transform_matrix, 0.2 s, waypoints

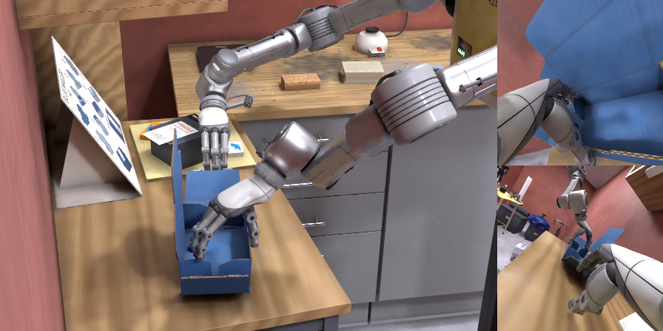R 627 -210 54, 12 46 -88, 23 85 47, 58, tips 13 15 134, 25 89 136, 6 90 135, -12 88 131. L 699 113 66, 19 6 -98, -94 -26 -20, 104, tips 9 12 131, 25 -116 133, 6 -114 134, -11 -116 129. Base. Camera 985 1333 911, -23 -85 -47, -96 27 -1
right matrix: -0.967 0.226 0.119 0.627 0.255 0.853 0.455 -0.210 0.001 0.470 -0.882 0.054; gripper: 0.058; thumb: 0.013 0.015 0.134; index: 0.025 0.089 0.136; middle: 0.006 0.090 0.135; ring: -0.012 0.088 0.131
left matrix: 0.269 -0.944 0.189 0.699 -0.963 -0.263 0.057 0.113 -0.005 -0.198 -0.980 0.066; gripper: 0.104; thumb: 0.009 0.012 0.131; index: 0.025 -0.116 0.133; middle: 0.006 -0.114 0.134; ring: -0.011 -0.116 0.129
base: 0.000 0.000 0.000

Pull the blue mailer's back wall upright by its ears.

right matrix: -0.974 0.202 0.105 0.640 0.228 0.859 0.459 -0.204 0.003 0.471 -0.882 0.051; gripper: 0.053; thumb: 0.013 0.019 0.134; index: 0.025 0.085 0.136; middle: 0.006 0.086 0.135; ring: -0.012 0.086 0.131
left matrix: 0.268 -0.947 0.174 0.698 -0.963 -0.263 0.052 0.113 -0.003 -0.182 -0.983 0.063; thumb: 0.008 0.012 0.131; index: 0.024 -0.116 0.133; middle: 0.007 -0.112 0.135
